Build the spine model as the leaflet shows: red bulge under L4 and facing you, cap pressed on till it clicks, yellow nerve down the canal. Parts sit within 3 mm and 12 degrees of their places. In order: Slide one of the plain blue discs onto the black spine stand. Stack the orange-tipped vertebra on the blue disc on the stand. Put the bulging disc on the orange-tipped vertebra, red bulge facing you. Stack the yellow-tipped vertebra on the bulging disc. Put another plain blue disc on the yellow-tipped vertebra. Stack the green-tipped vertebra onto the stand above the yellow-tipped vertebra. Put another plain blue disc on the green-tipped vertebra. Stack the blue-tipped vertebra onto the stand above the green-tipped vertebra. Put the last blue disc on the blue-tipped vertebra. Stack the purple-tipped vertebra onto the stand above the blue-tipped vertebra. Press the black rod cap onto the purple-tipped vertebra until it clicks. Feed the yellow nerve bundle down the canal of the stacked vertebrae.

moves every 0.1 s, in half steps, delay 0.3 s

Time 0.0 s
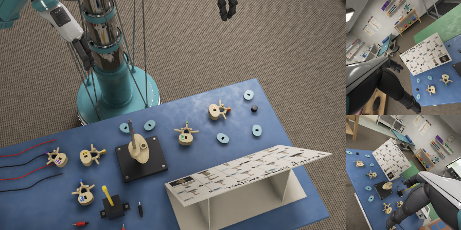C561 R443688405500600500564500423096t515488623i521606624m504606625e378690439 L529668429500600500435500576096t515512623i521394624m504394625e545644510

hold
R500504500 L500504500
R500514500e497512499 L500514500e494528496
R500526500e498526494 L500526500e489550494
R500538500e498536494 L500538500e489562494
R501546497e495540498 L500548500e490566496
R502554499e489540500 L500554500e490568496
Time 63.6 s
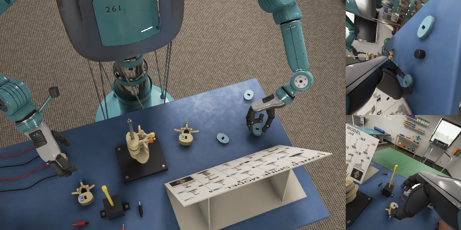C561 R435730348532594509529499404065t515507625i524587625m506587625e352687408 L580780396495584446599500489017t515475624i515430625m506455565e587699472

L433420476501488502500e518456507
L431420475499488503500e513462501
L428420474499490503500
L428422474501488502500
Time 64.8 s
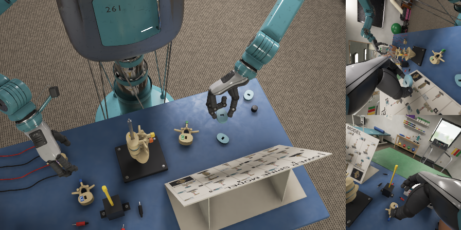C561 R435730348532594509528499404065t515507625i524587625m506587625e352687408 L542731382508584446599499513017t515475624i515430625m506455565e594676470

L415440477500488500500
L410444477501490502500
L406452477501492502500
L402462478500492500500
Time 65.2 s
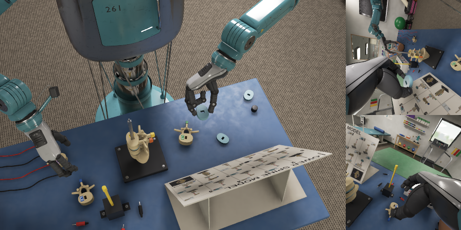C561 R435730348531595509528499404065t515507625i524587625m506587625e352687408 L524713376513584446597500522018t514476625i516430625m506455565e590670457

L399474482500494500500
L396486485500496500500
L399498488e426492438
L407506491498498501500t501492499i500507499
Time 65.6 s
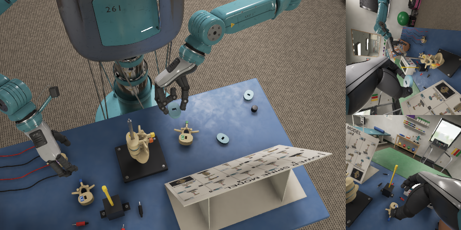C561 R435730348531595509528499404065t515507625i524587625m506587625e352687408 L504703371516584448596500529017t514475625i516430625m506455565e579666440

L430508495t501491498i500508498m500500499
L455508497t501493499i500507499
L480506498i501506499
hold
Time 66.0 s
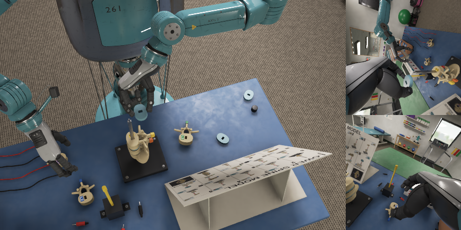C561 R435730348531595509528499404065t515507625i524587625m506587625e352687408 L482702368517584448595500532017t514475625i516430625m506455565e563664426

L498500501m500500501
hold
hold
hold
